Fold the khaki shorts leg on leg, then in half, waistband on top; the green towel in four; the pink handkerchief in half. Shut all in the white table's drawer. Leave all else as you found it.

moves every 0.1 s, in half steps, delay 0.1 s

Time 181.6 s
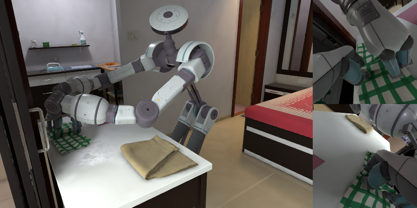C518 R379630544498600497559499419001t523550651i529572654m506572653e394585670 L358632527496600496570500429000t522451651i531431653m506429653e485596508

R500504500 L500506500
R500496500 L500500500
R500484500 L501486498
R500470500 L502472501i498520492
R503454502 L503454502
R505446503 L505446503
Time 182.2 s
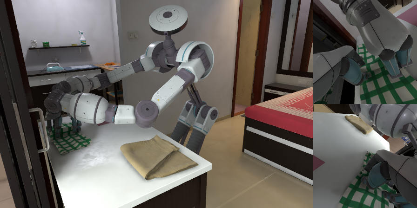C518 R378627544498600497559499419001t523551651i530572653m507572653e393584670 L358630527497600496570499429000t522451651i530431654m506430653e485595507

R505440503 L505440503t504470487i500520491
R505440503e490470500 L505438503
R505438503e489468502 L507438505m501510496
R507438505e492470502 L507440505501502498500
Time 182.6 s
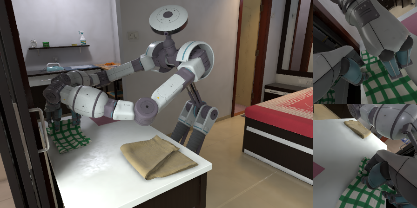C518 R380616545497600497559499419001t523551651i530572653m507572653e392579671 L359618528496600495570499429000t522451652i529431654m506430653e484591505

R511438502e493474500 L508438506
R509436501501502498500 L507436505500502500500i499521491
R511438502501504498500 L509440504500504500500
R512438501 L511438505
